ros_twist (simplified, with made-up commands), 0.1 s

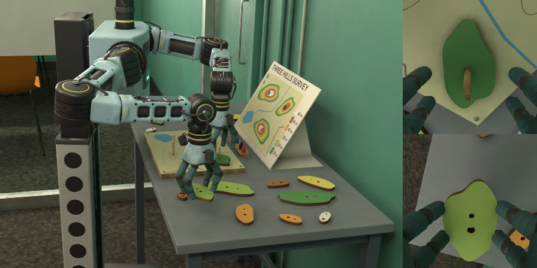R 288 -430 899, 1 0 -100, 82 57 0, 49, tips 19 -32 130, 19 33 131, -19 32 131, -19 -30 131. L 356 -85 882, -1 0 -100, 66 75 -1, 79, tips 19 48 130, 19 -48 131, -19 -48 131, -19 50 131. Base. Camera 261 -1730 1521, 2 94 -34, 100 -1 3

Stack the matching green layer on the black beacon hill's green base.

right_twist: {linear: {x: 0.048, y: 0.191, z: 0.147}, angular: {x: 0.00, y: -0.02, z: 1.65}}
right_gripper: {position: 0.035}
right_thumb: {thumb_x: 0.000, thumb_y: 0.000, thumb_z: 0.000}
right_index: {index_x: 0.000, index_y: 0.000, index_z: 0.000}
right_middle: {middle_x: 0.000, middle_y: 0.000, middle_z: 0.000}
right_ring: {ring_x: 0.000, ring_y: 0.000, ring_z: 0.000}
left_twist: {linear: {x: 0.001, y: 0.020, z: 0.176}, angular: {x: 0.00, y: 0.00, z: 0.00}}
left_gripper: {position: 0.078}
left_thumb: {thumb_x: 0.000, thumb_y: 0.000, thumb_z: 0.000}
left_index: {index_x: 0.000, index_y: 0.000, index_z: 0.000}
left_middle: {middle_x: 0.000, middle_y: 0.000, middle_z: 0.000}
left_ring: {ring_x: 0.000, ring_y: 0.000, ring_z: 0.000}
cmd_vel: {linear: {x: 0.000, y: 0.000}, angular: {z: 0.00}}
